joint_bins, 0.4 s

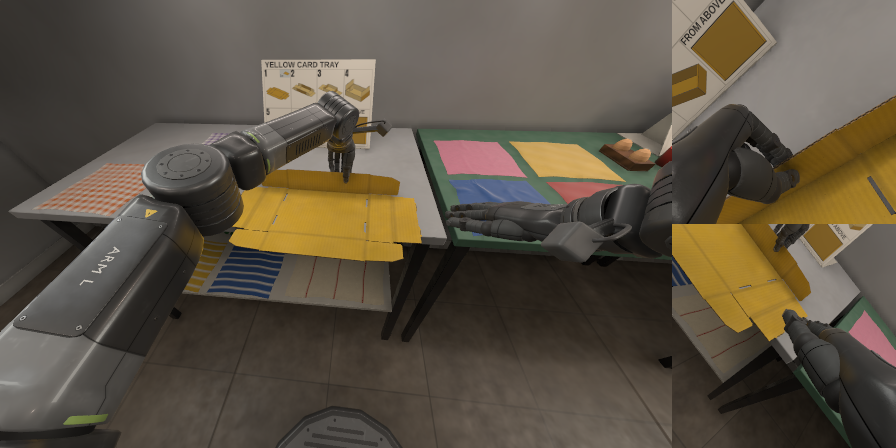R joints 110 71 -79 135 82 -76 45, 409 -212 954, 0 0 -100, 93 38 0, 29, tips 56 103 74, 26 141 100, 5 154 102, -18 145 97, -40 123 85. L joints 106 3 -96 39 79 -65 38, 730 43 889, -9 0 -100, -100 3 9, 0, tips 15 -35 125, 21 -48 125, 4 -51 124, -13 -49 122, -27 -52 109. Torso joints 181. Base. Head 6 36. Camera 163 7 1265, 70 9 -71, 10 -99 -2

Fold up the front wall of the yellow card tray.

128 128 128 128 128 128 128 76 128 128 128 128 128 128 128 128 128 128 128 128 128 128 128 129 132 126 136 126 125 139 0 128 128 128 128 128 128 128 128 128 128 128 128 128 128 128 128 128 128 128 128 128
